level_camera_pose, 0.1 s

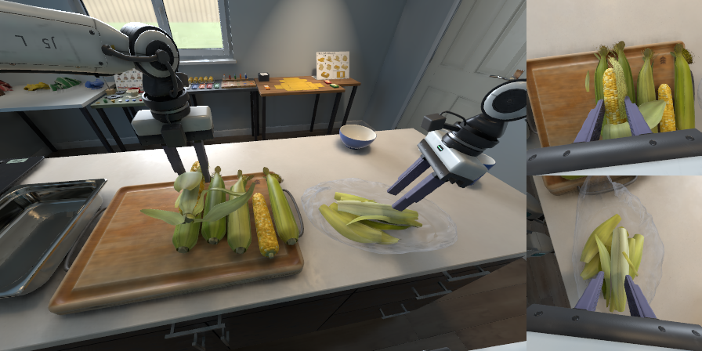R 346 354 319, -23 97 6, 27 0 96, 44. L -164 296 333, -1 100 8, 98 0 19, 41. Base. Head -12 41. Camera 450, 0 66 75, 100 0 0
R586588330477597506527500596044 L459574333499600508598500519041 B500500500 E500500

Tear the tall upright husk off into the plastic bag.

R586586330474596505528502596076 L460568333499600507595499532031 E499500
